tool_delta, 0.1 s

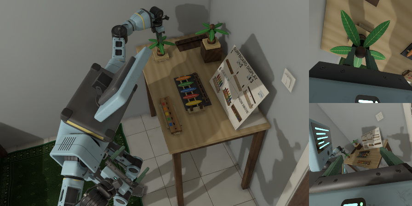R -172 943 571, 59 7 80, 73 39 -57, 110. L -89 1229 1702, 0 100 0, 44 0 -90, 30. Base. Camera 1379, -7 74 67, 99 10 0

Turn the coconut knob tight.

R500500500500500500500 L500500500500501554495 B500500500
